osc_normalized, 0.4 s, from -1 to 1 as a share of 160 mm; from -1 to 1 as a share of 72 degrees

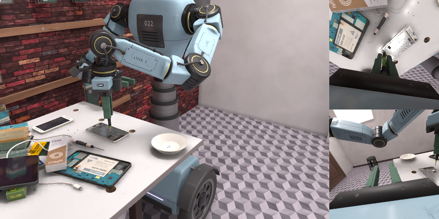R 325 69 119, -5 100 1, 100 5 -1, 28. L 536 178 97, 1 0 -100, -83 -55 0, 14. Camera 1041 752 427, -75 -54 -39, -58 81 0

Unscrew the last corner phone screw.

[0.000, 0.000, 0.000, 0.000, 0.000, 0.000, 0.49, -0.002, -0.003, 0.066, 0.000, 0.000, -0.010, 1.00]
